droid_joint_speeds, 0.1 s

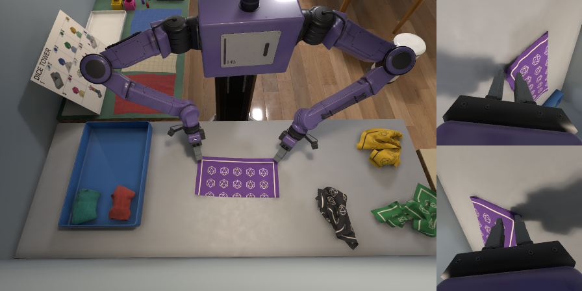R joints 94 70 38 140 -153 -63 18, 374 -219 820, 55 10 -83, -81 -16 -56, 25. L joints 81 62 59 128 21 41 127, 412 129 819, 40 -41 -82, 57 -58 58, 25. Torso joints 774. Base. Camera 766 -151 1757, -42 2 -91, 8 100 -1

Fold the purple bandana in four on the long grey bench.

[0.33, 0.01, 0.09, 0.06, 0.86, -0.06, -0.23, 0.70, 0.46, 0.24, -0.23, 0.17, 0.60, 0.13, -0.75, 0.74, 0.000, 0.000, 0.000, 0.00]
